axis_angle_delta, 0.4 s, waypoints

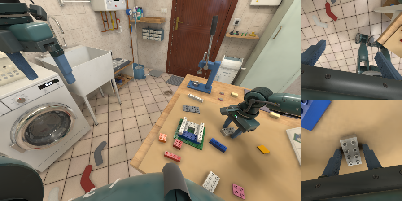R 468 -308 32, 1 0 -100, 94 34 1, 47. L 333 328 336, 0 0 -100, 0 -100 0, 110. Base. Camera 112 14 488, 74 12 -66, 16 -99 0

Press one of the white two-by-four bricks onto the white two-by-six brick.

right position: 0.0 0.0 0.0; gripper: 0.0
base: 0.0 0.0 0.0
